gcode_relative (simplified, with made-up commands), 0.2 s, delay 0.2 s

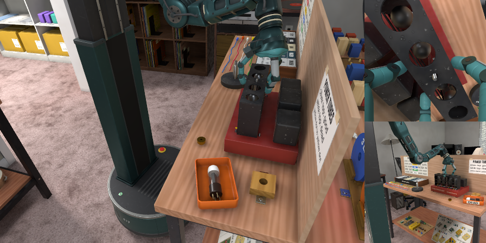R 539 -26 173, -3 -2 -100, -67 74 1, 71, tips 0 -39 151, 46 26 153, -34 20 151. Camera 712 -711 558, -45 65 -61, 85 53 -6

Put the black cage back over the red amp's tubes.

G91 G1 X0.0 Y0.0 Z0.0 A0.0 B0.0 C0.0 S95.3
M100 (thumb) 0.0 -9.7 1.0
M100 (index) 5.5 3.3 0.4
M100 (middle) -9.5 4.6 1.0
